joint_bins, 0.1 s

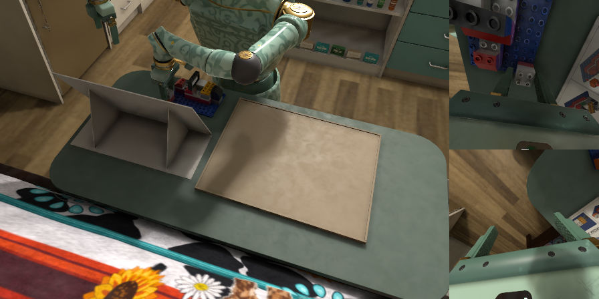R joints 139 74 -90 124 -120 134 -157, 455 -332 183, 0 0 -100, 35 94 0, 110. L joints 116 0 -93 96 124 -104 45, 476 -76 43, 1 -1 -100, 99 12 0, 42. Torso joints 91. Base. Camera 1272 590 957, -56 -31 -77, -50 87 2

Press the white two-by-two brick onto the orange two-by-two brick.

128 128 128 128 128 128 128 255 135 128 130 128 136 126 129 98 128 128 128 128
